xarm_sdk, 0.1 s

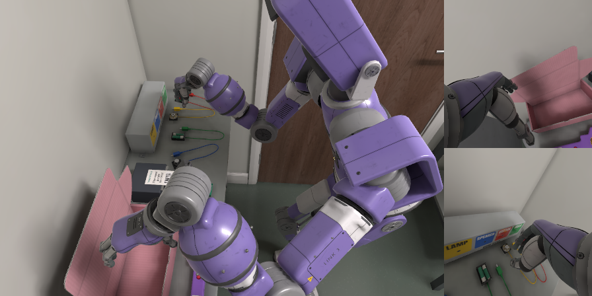R 471 -403 161, 12 3 -99, 39 -92 2, 19, tips 15 30 124, 24 64 125, 6 64 125, -10 40 66. L 545 251 369, 0 0 -100, -100 0 0, 96, tips 15 12 123, 21 -106 124, 4 -106 125, -13 -107 122. Base. Camera 405 531 987, -6 -64 -77, -99 11 -2
right.set_servo_cartesian([470.8, -402.9, 160.6, 178.8, -7.2, 23.2])
right.set_gripper_position(169)
right.move_thumb(15.1, 29.8, 124.4)
right.move_index(23.8, 64.0, 125.3)
right.move_middle(5.9, 63.6, 125.4)
right.move_ring(-10.4, 40.1, 66.0)
left.set_servo_cartesian([544.7, 250.8, 368.7, -180.0, 0.0, -90.0])
left.set_gripper_position(850)
left.move_thumb(15.0, 12.0, 123.1)
left.move_index(21.1, -105.7, 124.2)
left.move_middle(4.0, -106.2, 125.3)
left.move_ring(-12.5, -106.9, 121.5)
base.move(0.0, 0.0, 0.0)

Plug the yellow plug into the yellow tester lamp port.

right.set_servo_cartesian([475.5, -450.3, 143.5, 178.8, -8.2, 15.5])
right.set_gripper_position(174)
right.move_thumb(15.0, 29.6, 124.4)
right.move_index(23.9, 64.2, 125.4)
right.move_middle(5.9, 64.1, 125.3)
right.move_ring(-10.2, 40.1, 66.3)
left.set_servo_cartesian([544.4, 250.6, 368.5, -180.0, 0.0, -90.0])
base.move(-0.3, -0.1, 0.0)
